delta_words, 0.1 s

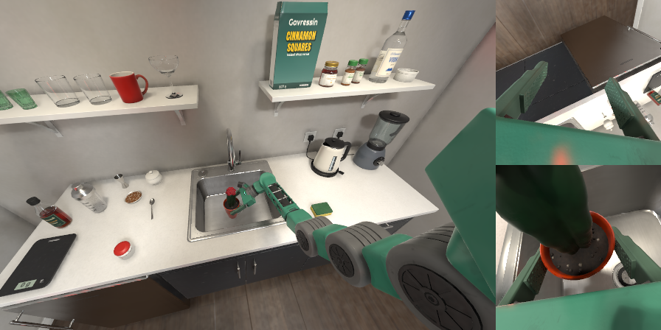R -93 778 529, -79 57 -21, -25 0 97, 87. L -292 651 -140, -32 90 29, -87 -41 29, 90. Base. Head -68 42. Camera 1706, 0 67 74, 100 0 0

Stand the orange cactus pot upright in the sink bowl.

R down 3 away 1 tipaway 0 close 3 L down 5 B500500500
